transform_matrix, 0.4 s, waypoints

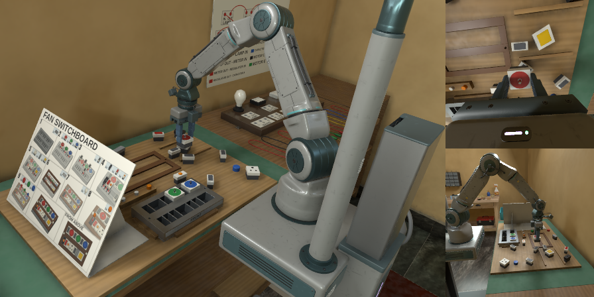R 566 -37 949, 0 0 -100, -4 -100 0, 44. Base. Camera -273 821 1578, 53 -69 -48, -75 -65 10
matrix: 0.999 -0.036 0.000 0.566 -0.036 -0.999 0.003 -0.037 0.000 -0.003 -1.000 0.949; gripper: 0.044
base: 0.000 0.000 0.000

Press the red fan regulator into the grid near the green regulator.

matrix: 1.000 -0.027 0.000 0.490 -0.027 -1.000 0.003 0.092 0.000 -0.003 -1.000 0.953; gripper: 0.035
